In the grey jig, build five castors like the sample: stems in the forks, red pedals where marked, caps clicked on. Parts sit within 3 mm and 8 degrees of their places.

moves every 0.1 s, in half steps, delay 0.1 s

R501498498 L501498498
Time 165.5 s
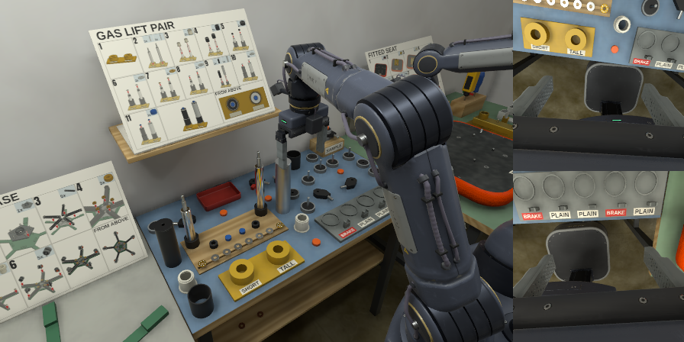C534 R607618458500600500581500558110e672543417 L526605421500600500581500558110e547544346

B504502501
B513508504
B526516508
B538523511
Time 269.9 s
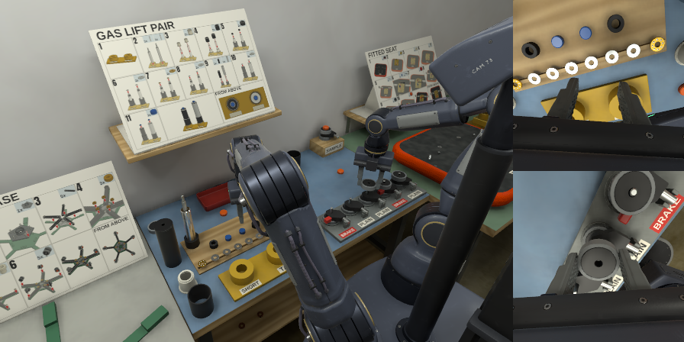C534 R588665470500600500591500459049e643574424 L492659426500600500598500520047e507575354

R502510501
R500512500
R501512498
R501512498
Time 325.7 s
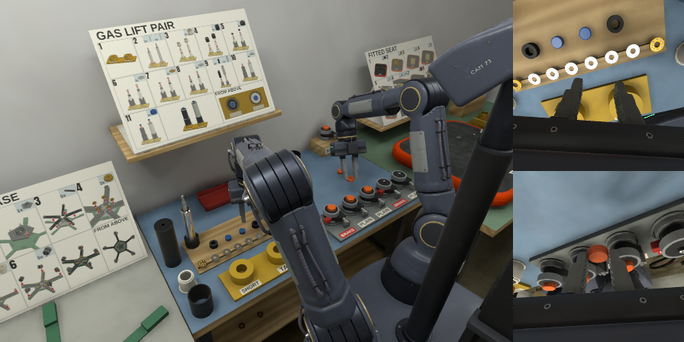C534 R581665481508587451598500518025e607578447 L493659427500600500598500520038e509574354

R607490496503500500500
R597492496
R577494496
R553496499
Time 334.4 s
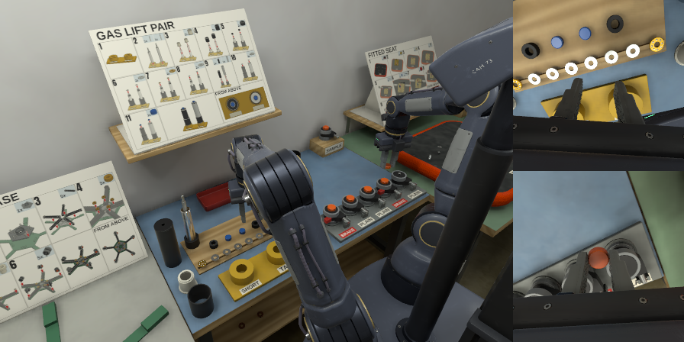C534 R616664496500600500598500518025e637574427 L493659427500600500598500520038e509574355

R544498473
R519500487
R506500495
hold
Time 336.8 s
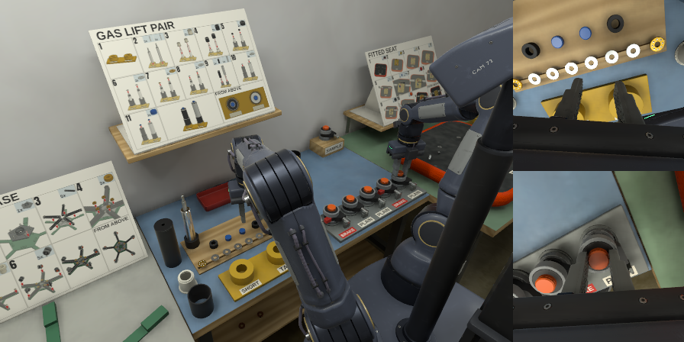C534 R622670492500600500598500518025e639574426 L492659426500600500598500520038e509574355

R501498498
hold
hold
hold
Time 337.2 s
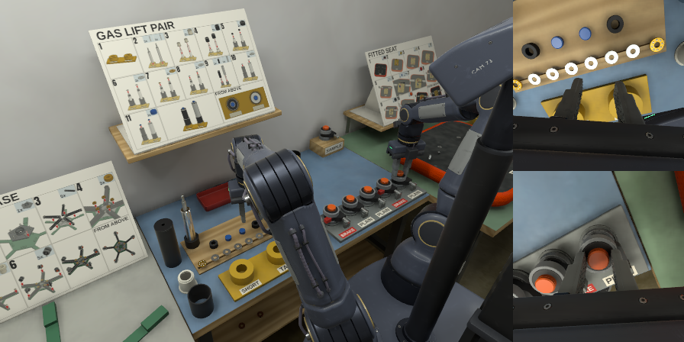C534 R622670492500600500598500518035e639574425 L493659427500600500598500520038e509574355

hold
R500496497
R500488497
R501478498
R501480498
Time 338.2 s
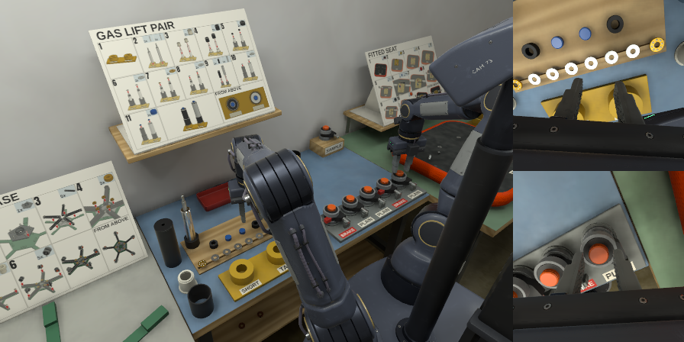C534 R622666492500600500598500518035e641574424 L493659427500600500598500520038e509574355

hold
R500498497
hold
hold
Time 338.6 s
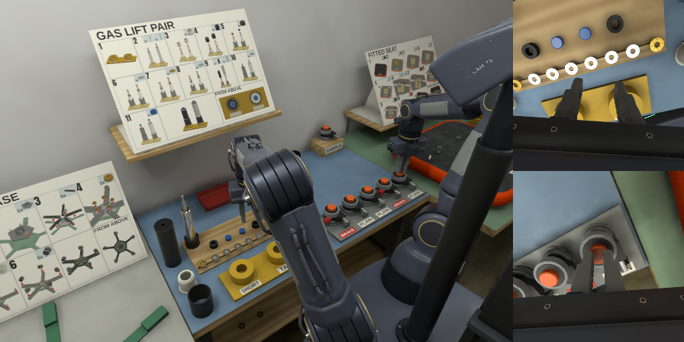C534 R622666492500600500598500518012e641574424 L493659427500600500598500520038e509574355

hold
R501504498
R501510498
R501516498
R501518498
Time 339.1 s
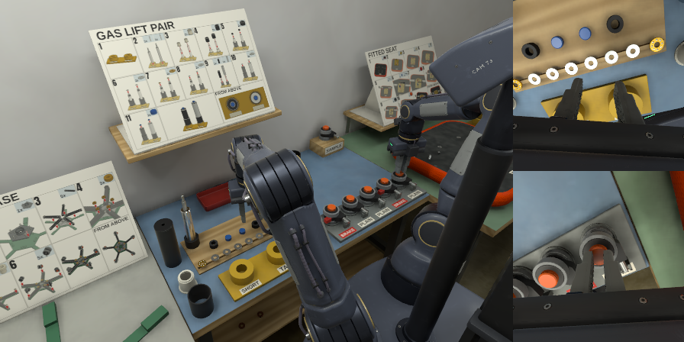C534 R622667492500600500598500518012e640574425 L493659427500600500598500520038e509574355

hold
hold
R501510498
R501502498
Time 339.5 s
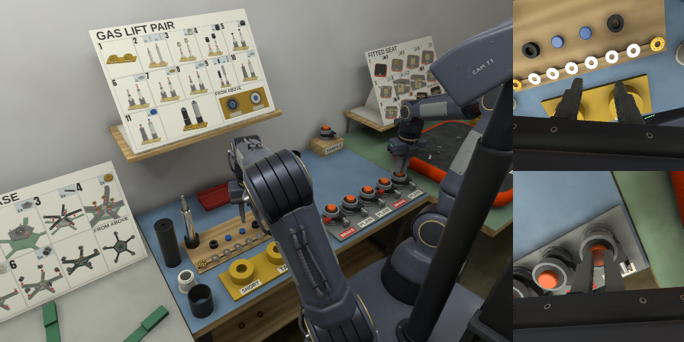C534 R622667492500600500598500518012e640574425 L492659426500600500598500520038e509574355

R500498497
R500494497500500500523
hold
hold
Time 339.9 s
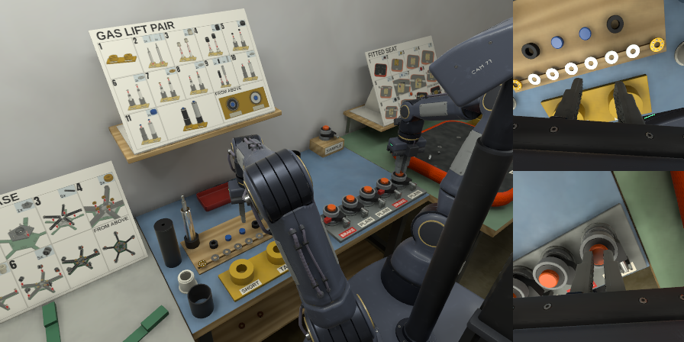C534 R622667492500600500598500518012e641574424 L493659427500600500598500520038e509574355

R501498498
hold
hold
hold
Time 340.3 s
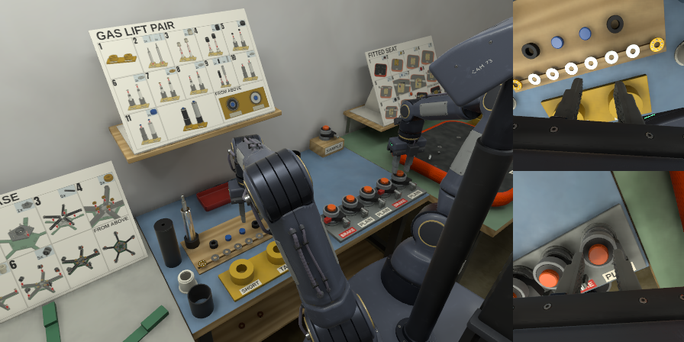C534 R622666492500600500598500518035e641574424 L493659427500600500598500520038e509574355

R501506498
R501512498
R500512497
R500506497
R501502498
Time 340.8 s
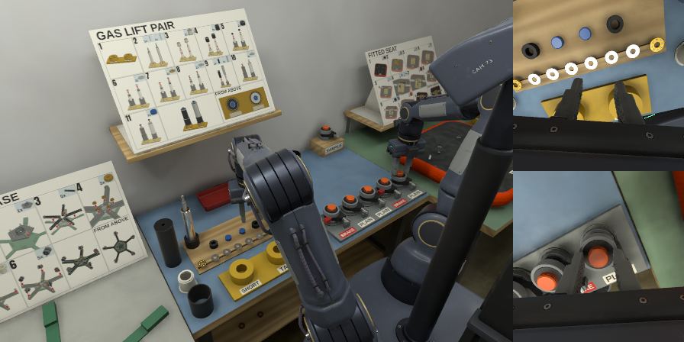C534 R622669492500600500598500518035e640574425 L493659427500600500598500520038e509574355

hold
hold
R501498498500500500481
hold
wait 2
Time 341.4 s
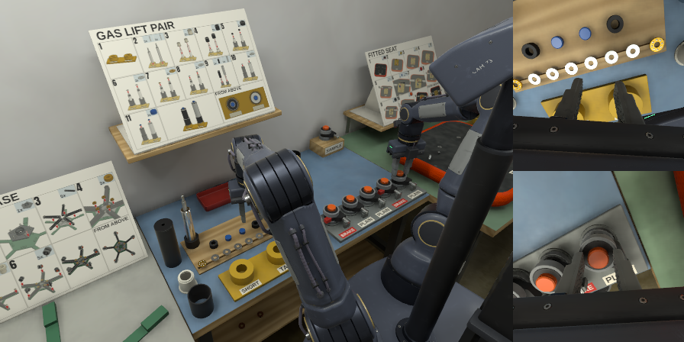C534 R622669492500600500598500518035e640574425 L493659427500600500598500520038e509574355

hold
hold
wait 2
R500496497
R500494497
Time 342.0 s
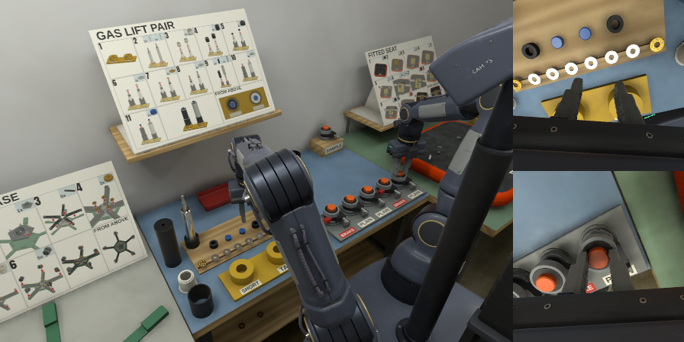C534 R622669492500600500598500518025e640574425 L493659427500600500598500520038e509574355

hold
R500496500
hold
hold
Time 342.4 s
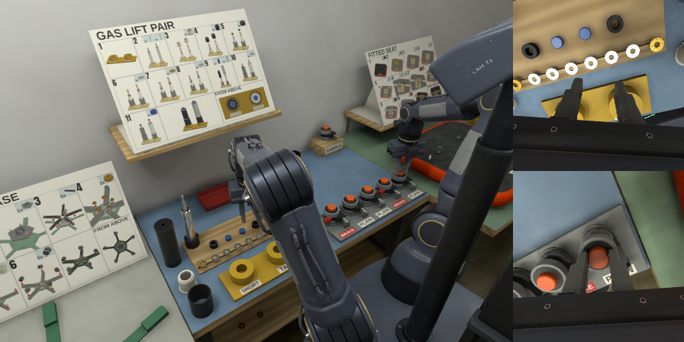C534 R622668492500600500598500518025e640574425 L493659427500600500598500520038e509574355

R500500497
R500504497502500501513
hold
R501500498
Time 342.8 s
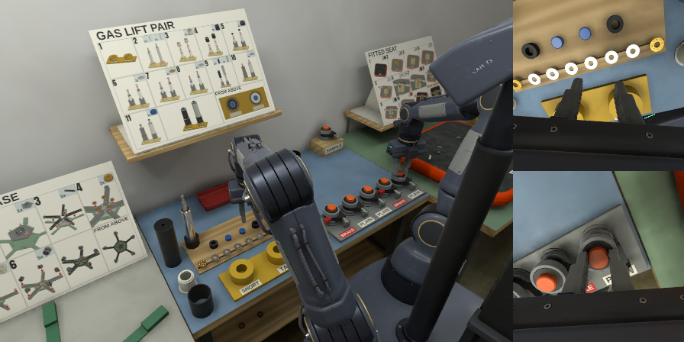C534 R622669492500600500598500518025e640574425 L493659427500600500598500520038e509574355

hold
hold
hold
R500494497
R500476497
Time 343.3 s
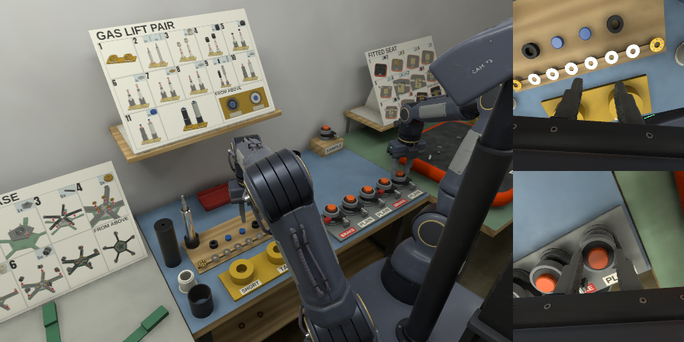C534 R622669492500600500598500518038e640574425 L493659427500600500598500520038e509574355

R501452498500500500522
R500422500
R498406499e537510480
R500418497
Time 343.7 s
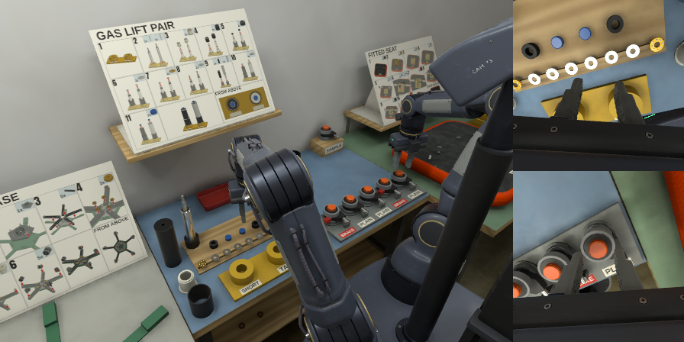C534 R622660492500600500598500518038e644575422 L493659427500600500598500520038e509574355

R501440498
R501470498
hold
R500498497
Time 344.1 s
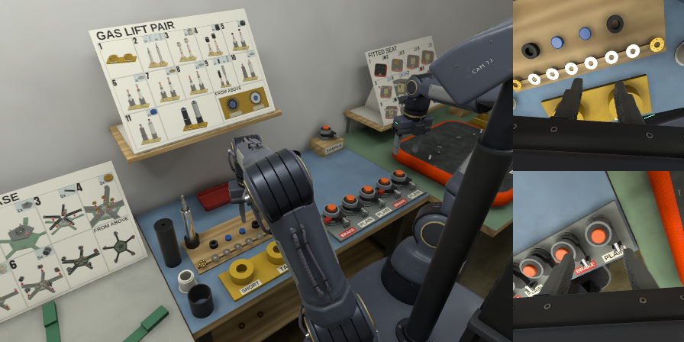C534 R622647492500600500598500518060e648576419 L493659427500600500598500520038e509574355

hold
hold
hold
hold
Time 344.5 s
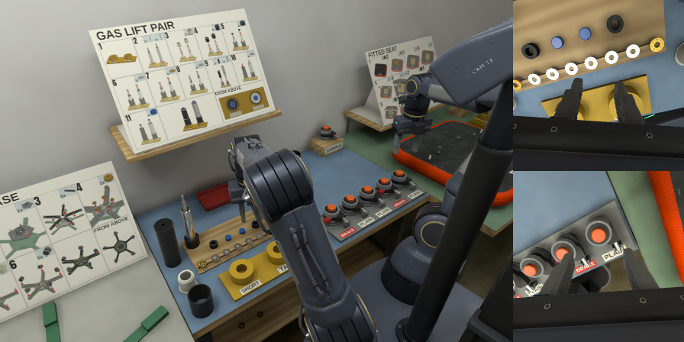C534 R622647492500600500598500518060e648576419 L493659427500600500598500520038e509574355

hold
hold
hold
hold
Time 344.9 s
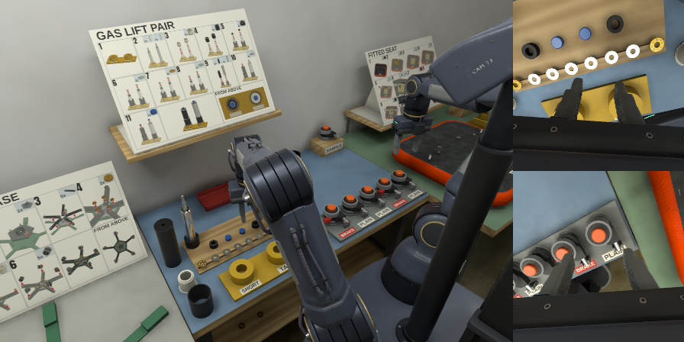C534 R622647492500600500598500518060e648576419 L493659427500600500598500520038e509574355

done
